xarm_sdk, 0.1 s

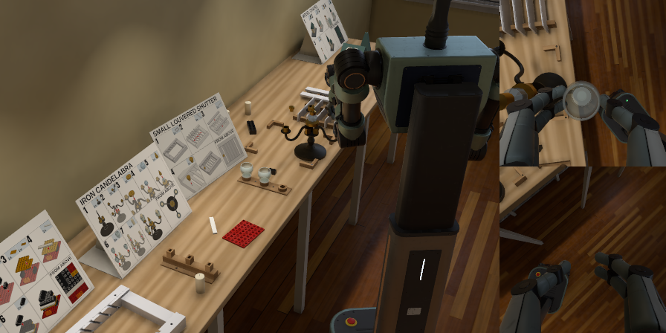R 464 -217 280, 35 2 -94, 32 -94 10, 35, tips 0 -26 146, 12 26 147, -12 25 146. L 556 143 216, 25 -19 -95, -66 -75 -2, 46, tips 0 32 145, 12 -32 146, -12 -31 146. Base. Camera -1677 670 1424, 84 -6 -54, -7 -100 0
right.set_servo_cartesian([464.3, -216.6, 279.6, 174.0, -19.9, 20.8])
right.set_gripper_position(233)
right.move_thumb(0.0, -26.4, 145.5)
right.move_index(11.5, 25.7, 146.5)
right.move_middle(-11.5, 24.8, 146.1)
left.set_servo_cartesian([556.0, 142.7, 215.6, -179.0, -18.2, -41.6])
left.set_gripper_position(308)
left.move_thumb(0.0, 31.5, 145.2)
left.move_index(11.5, -32.0, 146.5)
left.move_middle(-11.5, -30.6, 146.3)
base.move(0.0, 0.0, 0.0)

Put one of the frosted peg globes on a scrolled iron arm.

right.set_servo_cartesian([464.3, -216.7, 279.4, 174.0, -19.8, 20.8])
right.move_thumb(0.0, -26.4, 145.6)
right.move_index(11.5, 25.8, 146.5)
right.move_middle(-11.5, 24.9, 146.0)
left.set_servo_cartesian([556.1, 142.7, 207.6, -179.0, -18.2, -41.6])
left.set_gripper_position(211)
left.move_thumb(0.0, 19.4, 142.6)
left.move_index(11.5, -22.4, 144.7)
left.move_middle(-11.5, -21.8, 144.5)
